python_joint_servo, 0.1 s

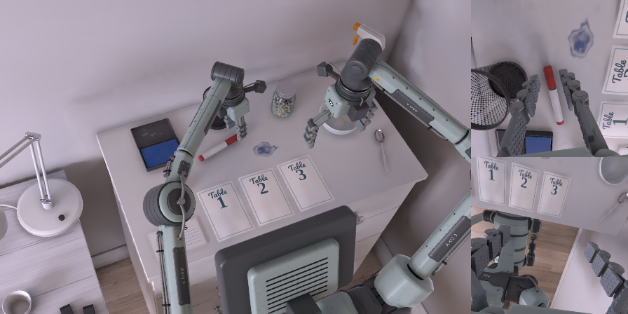R joints -13 141 48 89 -38 109 -143, 414 -246 279, 0 0 -100, 0 -100 0, 116. L joints 115 -8 -112 41 -50 85 -31, 650 -126 60, 4 -17 -98, -97 -24 1, 35. Torso joints 218. Camera -115 289 1258, 48 -27 -84, -39 -92 7
right.servo_j([-0.222, 2.460, 0.839, 1.546, -0.655, 1.905, -2.502])
right.gripper.move(0.116)
left.servo_j([2.014, -0.147, -1.946, 0.711, -0.867, 1.490, -0.534])
left.gripper.move(0.035)
torso.move(0.218)

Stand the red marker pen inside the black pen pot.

left.servo_j([2.013, -0.150, -1.947, 0.705, -0.867, 1.492, -0.535])
